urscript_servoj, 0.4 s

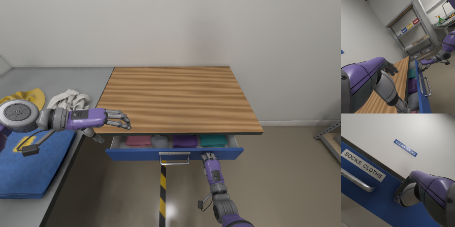R joints -1 7 -8 77 8 32 -3, 397 -160 720, 77 8 -63, 63 6 77, 0, tips 15 46 123, 21 54 125, 4 48 124, -12 51 122. L joints 34 76 -33 117 122 -40 -66, 383 191 971, 12 -36 -93, -31 87 -38, 92, tips 15 7 124, 21 -101 125, 4 -100 125, -13 -101 121. Torso joints 480. Base. Head 0 50. Camera 137 0 1367, 64 0 -77, 0 -100 0
servoj([-0.0199, 0.1201, -0.1447, 1.3462, 0.1375, 0.5598, -0.0518]) # right
rq_move(255) # right
set_thumb([0.015, 0.046, 0.123]) # right
set_index([0.021, 0.054, 0.125]) # right
set_middle([0.004, 0.048, 0.124]) # right
set_ring([-0.012, 0.051, 0.122]) # right
servoj([0.5989, 1.3351, -0.5785, 2.0410, 2.1367, -0.6989, -1.1450]) # left
rq_move(10) # left
set_thumb([0.015, 0.007, 0.124]) # left
set_index([0.021, -0.101, 0.125]) # left
set_middle([0.004, -0.100, 0.125]) # left
set_ring([-0.013, -0.101, 0.121]) # left
set_torso([0.480])
set_base([0.000, 0.000, 0.0000])
set_head([-0.0010, 0.8715])

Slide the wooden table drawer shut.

servoj([0.0882, 0.0875, -0.1348, 1.2283, 0.1368, 0.6016, -0.0632]) # right
set_thumb([0.018, 0.064, 0.115]) # right
set_index([0.020, 0.042, 0.120]) # right
set_middle([0.004, 0.045, 0.122]) # right
set_ring([-0.013, 0.051, 0.121]) # right
servoj([0.5995, 1.3338, -0.5786, 2.0392, 2.1370, -0.7003, -1.1455]) # left
rq_move(12) # left
set_head([-0.0020, 0.8685])
